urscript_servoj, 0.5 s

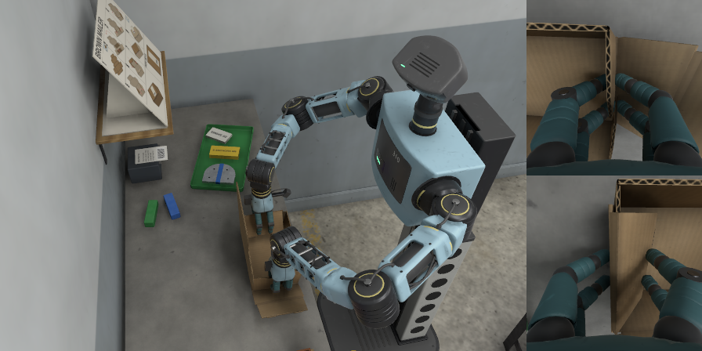R joints 53 35 -68 101 61 -95 -31, 447 -123 49, 0 0 -100, 0 100 0, 38, tips 18 -11 131, 19 44 131, -19 43 131, -19 -11 131. L joints 83 36 -109 104 77 -64 -19, 443 100 29, 6 -9 -99, 0 100 -9, 0, tips 19 7 131, 19 -8 130, -19 -3 130, -19 9 130. Torso joints 727. Base. Camera 624 830 1249, -13 -69 -72, -98 20 -1
servoj([0.9282, 0.6102, -1.1861, 1.7678, 1.0608, -1.6502, -0.5328]) # right
rq_move(168) # right
set_thumb([0.018, -0.011, 0.131]) # right
set_index([0.019, 0.044, 0.131]) # right
set_middle([-0.019, 0.043, 0.131]) # right
set_ring([-0.019, -0.011, 0.131]) # right
servoj([1.4564, 0.6338, -1.8943, 1.8092, 1.3439, -1.1097, -0.3293]) # left
rq_move(255) # left
set_thumb([0.019, 0.007, 0.131]) # left
set_index([0.019, -0.008, 0.130]) # left
set_middle([-0.019, -0.003, 0.130]) # left
set_ring([-0.019, 0.009, 0.130]) # left
set_torso([0.727])
set_base([0.000, 0.000, 0.0000])

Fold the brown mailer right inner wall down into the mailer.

servoj([0.9292, 0.6091, -1.1866, 1.7660, 1.0606, -1.6520, -0.5331]) # right
rq_move(202) # right
set_thumb([0.018, -0.008, 0.130]) # right
set_index([0.019, 0.037, 0.131]) # right
set_middle([-0.019, 0.036, 0.131]) # right
set_ring([-0.019, -0.008, 0.130]) # right
servoj([1.4439, 0.6765, -1.9457, 1.9502, 1.0436, -1.0598, -0.1132]) # left
set_thumb([0.018, 0.010, 0.132]) # left
set_index([0.019, -0.003, 0.131]) # left
set_middle([-0.019, 0.034, 0.097]) # left
set_ring([-0.019, -0.028, 0.102]) # left
set_base([0.000, 0.000, 0.0001])
